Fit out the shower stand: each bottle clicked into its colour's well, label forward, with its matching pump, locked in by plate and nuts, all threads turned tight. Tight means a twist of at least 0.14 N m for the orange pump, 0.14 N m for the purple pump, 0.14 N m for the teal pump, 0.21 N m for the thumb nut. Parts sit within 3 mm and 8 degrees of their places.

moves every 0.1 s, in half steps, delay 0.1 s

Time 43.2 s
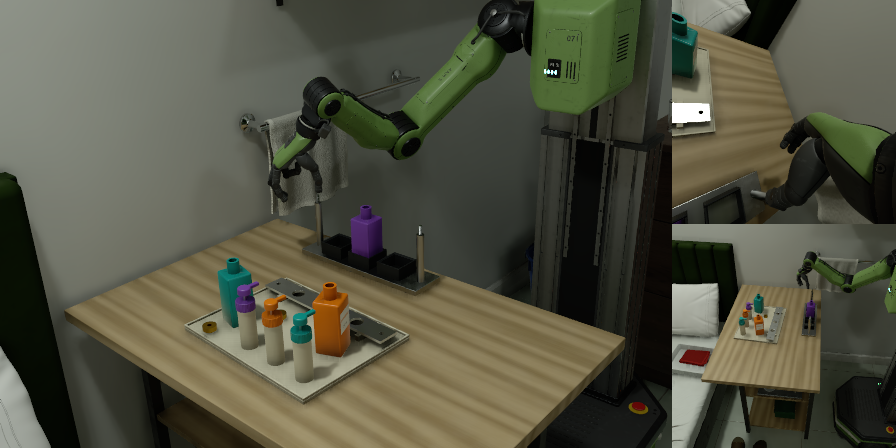C523 R478649633521596516402520509063t515508624i523585625m507586625r490540566e537632674

B500500574
B500500578
R502500499 B500500582
B500500584
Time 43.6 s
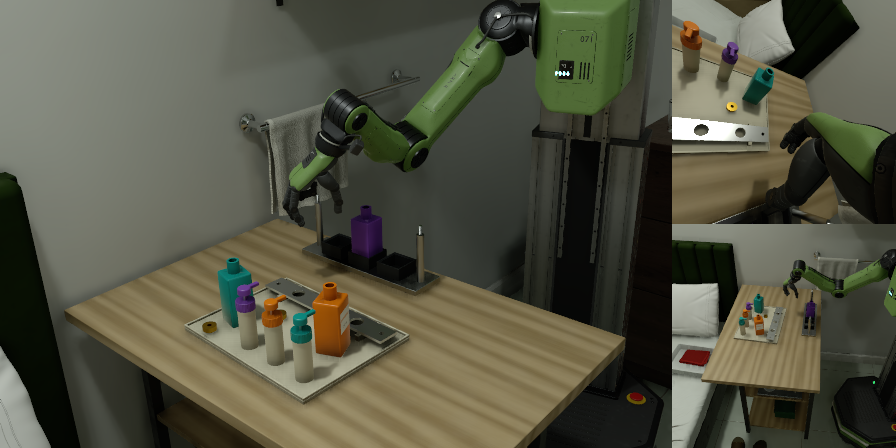C523 R489649599517596520403520488063t515508624i523585625m507586625r490540566e537632652

R501500497500498500500 B500500585
B500500585
B500500583
B500500580
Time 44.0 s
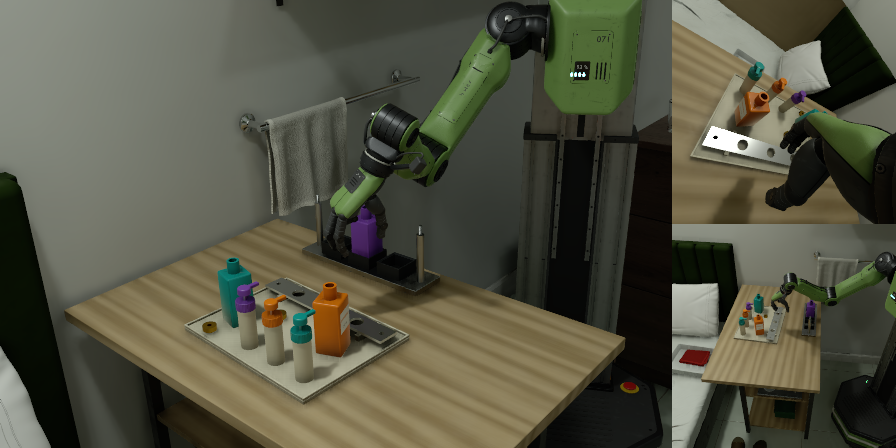C523 R510649564512596524409520464063t515508624i523585625m507586625r490540566e544632627

B500500576
R501500502 B500500571
B500500564
B500500556
